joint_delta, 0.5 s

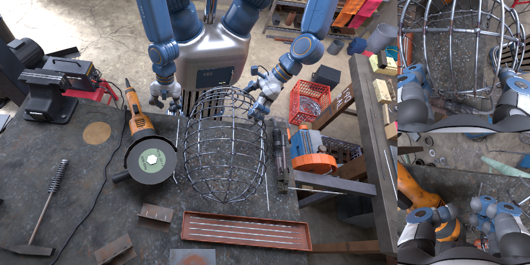R joints 2 24 -13 131 -55 17 -38, 386 -265 101, 17 -4 -99, 26 97 0, 17, tips 0 -21 108, 15 19 109, -15 20 109. L joints -11 35 -3 104 21 37 -23, 490 14 195, 7 -52 -85, -96 20 -20, 111, tips 0 67 116, 15 -66 117, -15 -66 117. Torso joints 272. Camera 876 -309 739, -47 18 -86, 23 97 8

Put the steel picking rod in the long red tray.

R500500500500500500500501t500500500i500500500m500500500 L500500500500500500500475t500483503i500514502m500514502
